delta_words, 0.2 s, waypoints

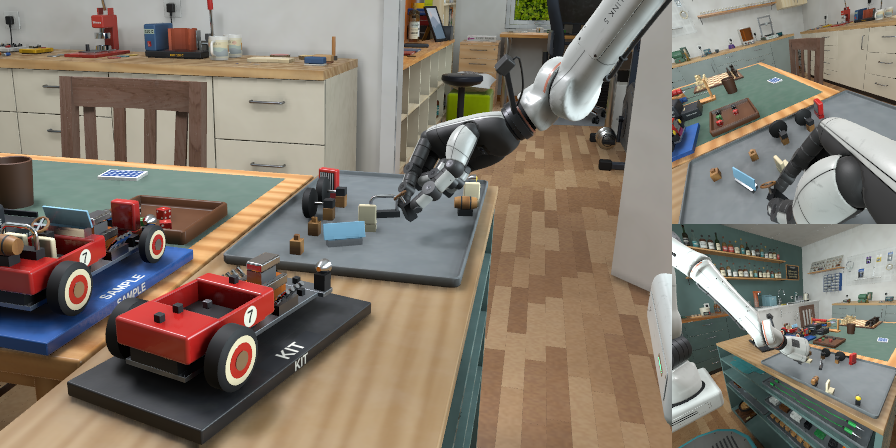R 124 314 1143, -57 71 -42, -54 6 84, 2, tips 21 47 176, 23 77 179, 9 64 89, -15 61 80, -31 59 73. Base. Camera 1137, 0 30 95, 100 -1 0

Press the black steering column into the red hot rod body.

R right 1 down 4 away 1 tipnear 3 ccw 2 tipleft 3 close 2t502515496i503486495m500500501r500500500l501499500 B500500500
